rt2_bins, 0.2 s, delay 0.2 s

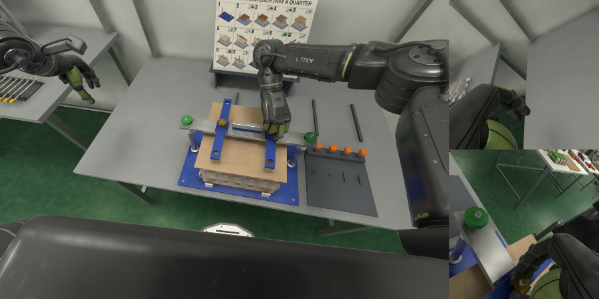R 452 -115 951, 0 0 -100, -92 -40 0, 21, tips 15 28 124, 24 64 125, 6 65 125, -10 40 66, -21 39 60. L 456 437 1055, 0 0 -100, -94 -34 0, 51, tips 15 -14 124, 24 -80 125, 6 -80 125, -10 -40 66, -21 -39 60. Base. Camera 90 9 1413, 50 5 -86, 10 -99 0

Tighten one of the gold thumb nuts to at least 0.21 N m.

0 128 128 128 128 129 54 251 128 129 127 128 126 126 128 127 128 128 128 126 128 129 126 128 128 128 128 128 128 120 128 128 128 128 128 128 128 128 128 128 128 128 128 128 128 128 128 128
